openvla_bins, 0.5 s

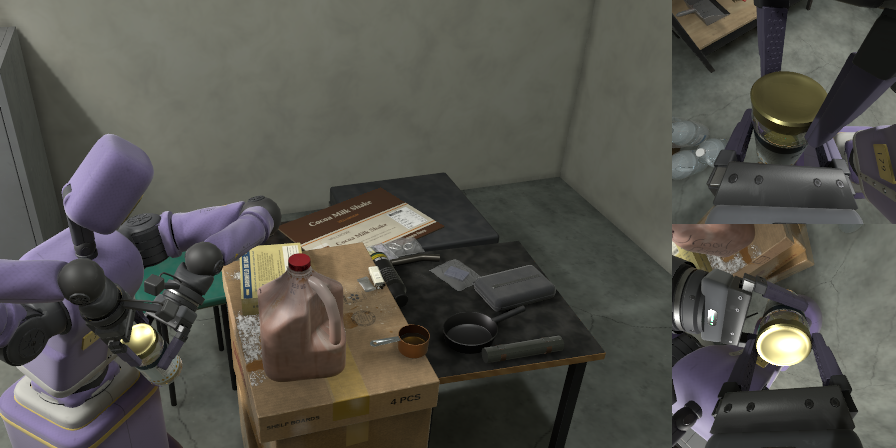R -319 186 1127, 22 59 78, 0 80 -61, 61. L -309 213 1162, -46 85 -26, -83 -31 47, 63. Camera 1622, 1 -84 -53

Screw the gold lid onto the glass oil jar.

129 129 130 140 164 174 193 128 128 128 128 128 128 199
